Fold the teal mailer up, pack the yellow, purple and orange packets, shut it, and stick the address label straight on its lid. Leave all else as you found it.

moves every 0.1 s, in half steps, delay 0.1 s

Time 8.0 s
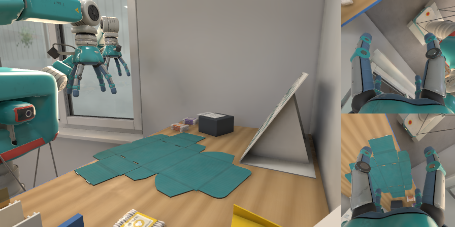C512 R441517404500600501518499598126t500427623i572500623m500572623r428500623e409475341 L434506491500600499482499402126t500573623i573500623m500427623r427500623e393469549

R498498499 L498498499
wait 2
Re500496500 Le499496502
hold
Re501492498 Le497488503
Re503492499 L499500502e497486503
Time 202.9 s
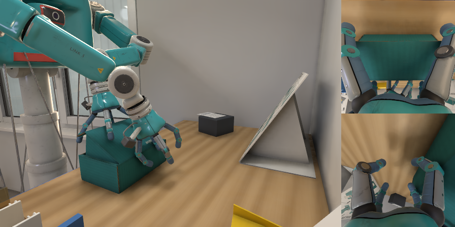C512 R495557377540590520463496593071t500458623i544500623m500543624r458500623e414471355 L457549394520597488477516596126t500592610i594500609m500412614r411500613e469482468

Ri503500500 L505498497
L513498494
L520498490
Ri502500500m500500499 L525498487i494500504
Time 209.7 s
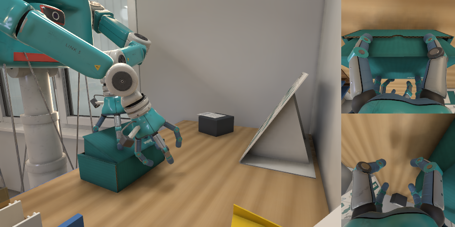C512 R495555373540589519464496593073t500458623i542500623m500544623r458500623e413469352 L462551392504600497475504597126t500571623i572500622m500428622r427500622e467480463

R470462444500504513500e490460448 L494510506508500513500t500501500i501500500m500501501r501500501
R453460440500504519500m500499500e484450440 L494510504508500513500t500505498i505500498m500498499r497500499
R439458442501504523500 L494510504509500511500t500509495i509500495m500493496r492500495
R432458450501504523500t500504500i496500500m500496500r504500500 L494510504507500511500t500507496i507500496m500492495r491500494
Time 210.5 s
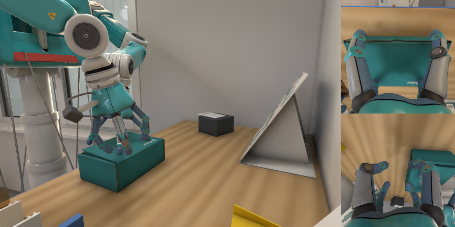C512 R475539352519596518471488595057t500466623i535500623m500535623r465500623e404450328 L461553393492600504475494597126t500581618i580500619m500418617r416500616e464480460

R440476490500502513500t500511500i489500500m500489500r512500500 Lr501500500
R457484496501500509500t500512500i488500500m500488500r512500500 Lm500501501r501500501
R477490499501500504500t500512500i488500500m500488500r513500500 Lr502500501
R492496499t500510500i489500500m500489500r506500500 Lm500502502r502500502
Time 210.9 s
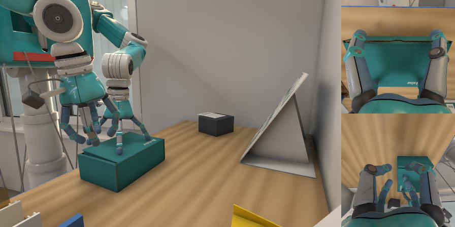C512 R462535350511598518474485595039t500475623i527500623m500527623r475500623e398443321 L461554393492600504474494597126t500581618i580500618m500416616r416500616e464480460

Rt500505500i495500500m500495500r506500500 Lr503500502
Ri497500499m500496499r503500499 Lm500503502r503500502
Rt500505498i492500497m500492497r510500496 Lr504500502
Rt500501500i498500500m500497500r502500500 Lm500504502
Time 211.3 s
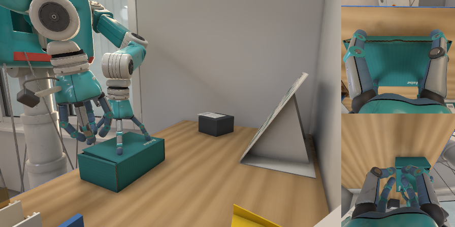C512 R461534350511598518474485595022t500483623i518500623m500518623r482500623e398442320 L461553392492600504474494597126t500581618i580500618m500417617r416500616e464480460

Rt500505498i492500497m500492497r508500497 Lm500504503r505500503
Rt500498501i502500501m500502501r498500501 Lm500505503r505500503
R500498500i502500501m500502501r497500501
Rt500498501 Lm500505503r506500503
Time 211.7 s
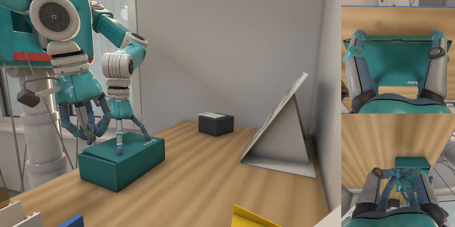C512 R461534350511598518474485595014t500486622i513500622m500513622r488500622e398442320 L461553392492600504475494597126t500581618i580500618m500417618r417500617e464480460

Lm500505503
Lm500506503r507500504
R500498500 L497506503
L497510503
L497512503m500506503r507500504
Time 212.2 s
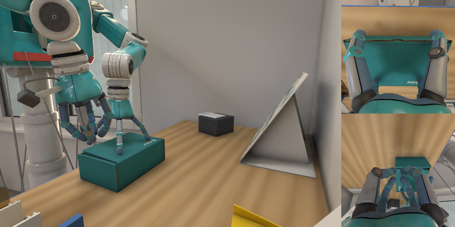C512 R461534350511598518474485595017t500485623i516500623m500515623r484500623e398442320 L461553392492600504475495597126t500581619i580500618m500418618r417500617e464480460

L497514503r507500504
L497512503m500507503r508500504
hold
Lm500507504
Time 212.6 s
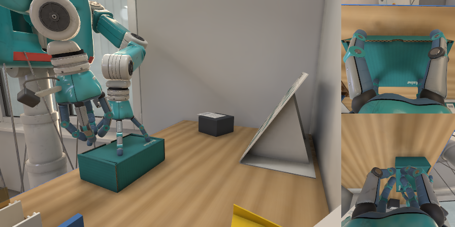C512 R461534350511598518474485595017t500485623i516500623m500515623r484500623e398442320 L461554392493600503474495597126t500581619i580500618m500418618r417500618e464480460

Lr509500504
Lm500508504
hold
Lr509500504
R501494503e491516495 L495506503r510500504
R501482503e471546486 L495494503e474508496
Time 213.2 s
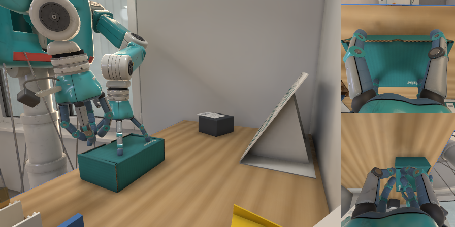C512 R461534350511598518474485595017t500485623i516500623m500515623r484500623e398443320 L461554392493600503474496597126t500581619i580500618m500418618r418500617e464480460

R500466500e458558486 L495476503m500509504e465508499
R498458499500500500500e462548494 L495464503r506500503e465498499
R497464501e472540503 L495466503m500499500r498500500e469494498
R499482502e478544508 L497480503m500494498r494500498e473506497
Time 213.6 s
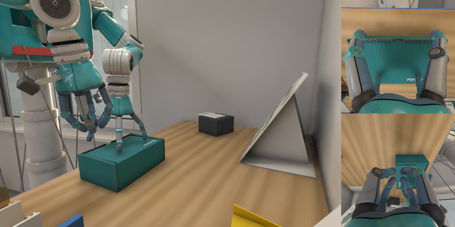C512 R461529350510598518474485595017t500485623i516500623m500515623r484500623e391452318 L461550392491600505475493597126t500581619i580500618m500426622r427500621e459481461

Re487534506 L497494501502500501500m500494497r494500497e482510498
R500498500 L500498500m500496498r496500498
hold
hold
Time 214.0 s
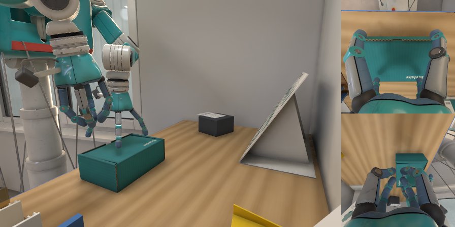C512 R461527349510598518474485595017t500485623i516500623m500515623r484500623e388458319 L461548393490599506475492596126t500581619i580500618m500421619r421500619e455482460

hold
Lt500499501i502500499r498500499
Lt500497502i506500497m500503501r494500497
Lt500494503i511500494m500505503r488500493
Lt500493504i513500491m500507504r486500491
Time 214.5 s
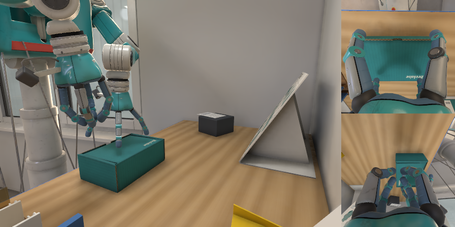C512 R461527349510598518474485595017t500485623i516500623m500515623r484500623e388458319 L461548393491599506475492596126t500580619i582500618m500420619r418500618e455482460

Li510500493
hold
Lr498500498
hold
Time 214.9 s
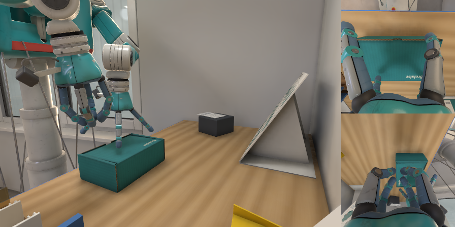C512 R461527349510598518474485595017t500485623i516500623m500515623r484500623e388458319 L461548393491599506475492596126t500573623i596500609m500427623r405500609e455482460

hold
L506492513501506496500
L518488529505514491500
L537482554510524482500
L552476577515534475500
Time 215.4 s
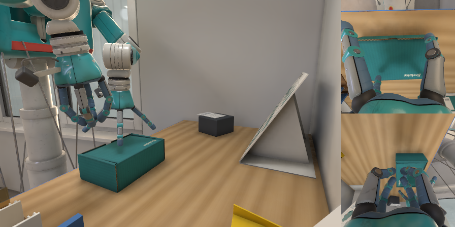C512 R461527349510598518474485595017t500485623i516500623m500515623r484500623e388458319 L463547395494600507479491597126t500573623i596500609m500427623r404500608e457482463

L557476587518542472500
L557482587518544470500t500497500m500503500
L555492582519546468500t500489500m500511500
L552498577522550465500t500489500m500512500
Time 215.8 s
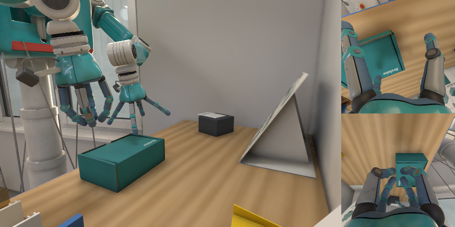C512 R461527350510598518474485595017t500485623i516500623m500515623r484500623e388458319 L475543413517597517505482598126t500572624i596500609m500428623r404500608e467481476

L551502574523554463500t500490499m500511499
L550504572523554463500t500493499m500511499
L548508571523554463500t500494500m500511500
L546510570521554463500t500494500m500512500
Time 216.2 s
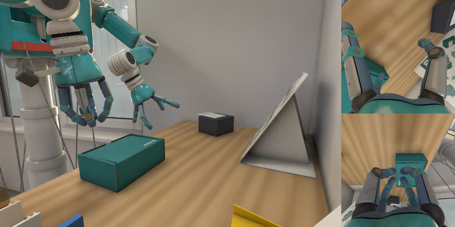C512 R461527349510598518474485595017t500485623i516500623m500515623r484500623e388458319 L488543429549585519534461586102t500558623i596500609m500443623r404500608e474478488

L545510572521554463500t500494500m500513500
L547510575521554463500t500493500m500512500e524472554
L546510577521554463500t500492500m500512500
L545510578521552463500t500492500m500512500
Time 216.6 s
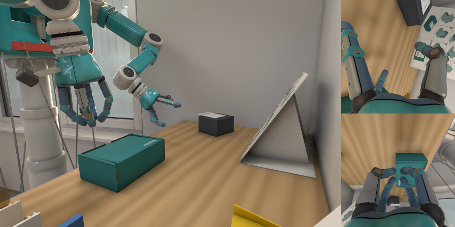C512 R461527350510598518474485595017t500485623i516500623m500515623r484500623e388458319 L499546444576565505550437560080t500551623i596500609m500458623r404500608e479473500

L544510582523552463500t500492500m500512500
L542510584521554463500t500490500m500512500
L545510587521554463500t500488500m500505500e502484551
L546512589521554463500t500488500m500505500e497488554
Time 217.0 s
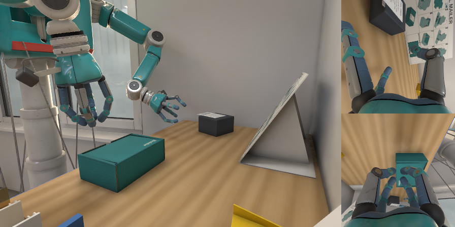C512 R461527349510598518474485595017t500485623i516500623m500515623r484500623e388458319 L509548461588543481547416528056t500540623i596500609m500471623r404500608e481468513

L546508589520548467500t500488500e487496563
L544506595516542472500t500496499m500508498r501500501e480500573
L547504598514536477500t500498500m500501500r499500500e475504570
L549504599513532479500t500495498m500505498r500500501e475506555
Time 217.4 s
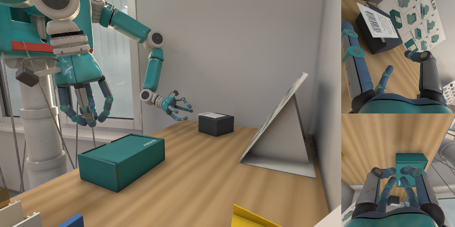C512 R461527349510598518474485595017t500485623i516500623m500515623r484500623e388458319 L519550480585526454530405501037t500527623i596500609m500476623r404500608e479467526

L540502581510526482500t500487495i498500502m500515493r504500503e481510532
L528500556506518487500t500499500i500500499m500499500r501500500e483512520
L514498528504510495500t500502502m500494502r499500499
L504496512
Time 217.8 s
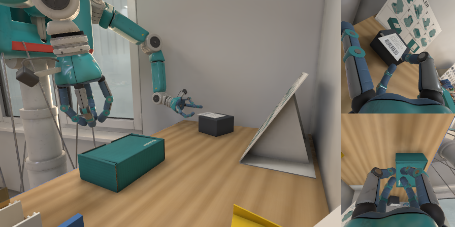C512 R461527350510598518474485595017t500485623i516500623m500515623r484500623e388458319 L528551496578520440516402489020t500519620i595500610m500486619r406500610e475468535

Li502500498m500495502
Li502500498
Lt500499500i503500497m500500501
L506502500499500497500i502500498
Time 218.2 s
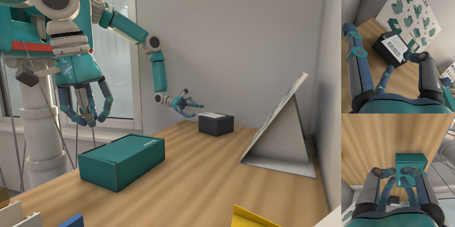C512 R461527349510598518474485595017t500485623i516500623m500515623r484500623e388458319 L528551498577520439516402487034t500524623i593500612m500477623r404500608e474468535

L515508501499498497500t500498500i504500497m500502500
L524514497499498497500t500497499i503500497m500505498
L533514496497498497500t500499500i504500497m500502500
L532512492t500499499m500503499
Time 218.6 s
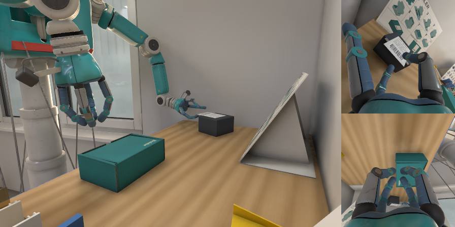C512 R461527350510598518474485595017t500485623i516500623m500515623r484500623e388458319 L532553497578518440514402489028t500521623i593500611m500479623r404500609e473472533

L528506486t500497499i501500499m500505498r504500503
L518502485499500497500t500497501i502500498m500503501r499500500
L509500486t500499500i499500500m500503499r500500501
Lt500501501i501500499m500499501r498500499
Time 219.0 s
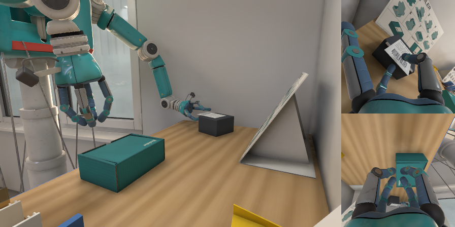C512 R461527349510598518474485595017t500485623i516500623m500515623r484500623e388458319 L538555495578516439512401490023t500519623i595500609m500483622r405500609e472477528

L501496498t500498499m500502499
Lt500499500m500499501
Lt500496500m500503501
hold
Lt500496500m500504500
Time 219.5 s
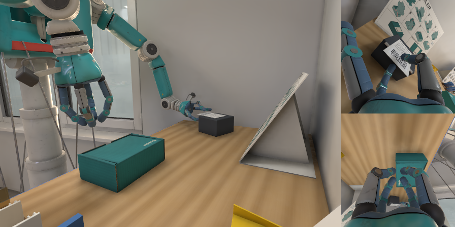C512 R461527349510598518474485595017t500485623i516500623m500515623r484500623e388458319 L538555494578516440512401490021t500517623i596500609m500483623r404500609e472478527

Lt500496501m500505500
Lt500496500m500505500
Lt500496500m500505500
Lt500495500m500505500
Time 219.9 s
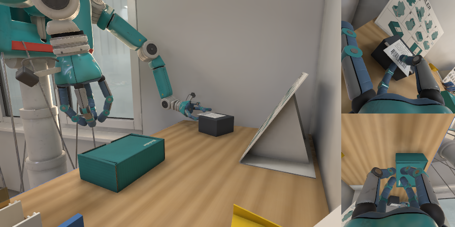C512 R461527349510598518474485595017t500485623i516500623m500515623r484500623e388458319 L538555494578516440512401490011t500512623i596500609m500488623r404500609e472478527

Lt500495500m500506500
Lt500495500m500506500
Lt500495500
Lt500497498m500505497
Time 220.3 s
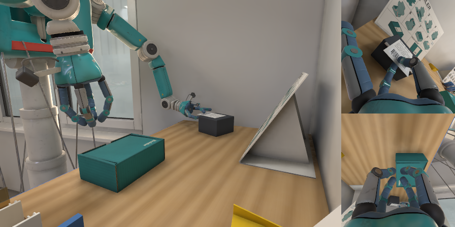C512 R461527349510598518474485595017t500485623i516500623m500515623r484500623e388458319 L538555494578516440512401490000t500507623i596500609m500494624r404500609e472478527

L498498499t500496497i495500504m500508495r503500502
Lr504500504
Lt500494498i495500504m500509496r505500504
Li495500504m500508496r505500504
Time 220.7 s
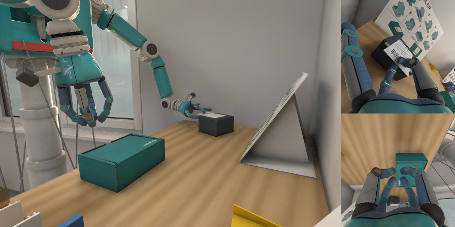C512 R461527349510598518474485595017t500485623i516500623m500515623r484500623e388458319 L538555494578516440512401490000t500506623i593500611m500495623r406500611e472478527

Li495500504r505500504
L498496499t500495497i494500504r505500504
L498494499
L497488501i496500502r501500501
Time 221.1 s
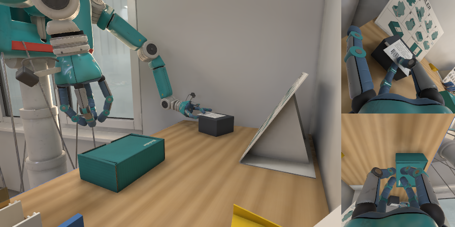C512 R461527350510598518474485595017t500485623i516500623m500515623r484500623e388458319 L538555494578516440512401490000t500505624i587500616m500495624r412500615e472478527

L497482501i497500502r499500499
L497476501499500497500
L496474505496500494500
L494470506492500491500
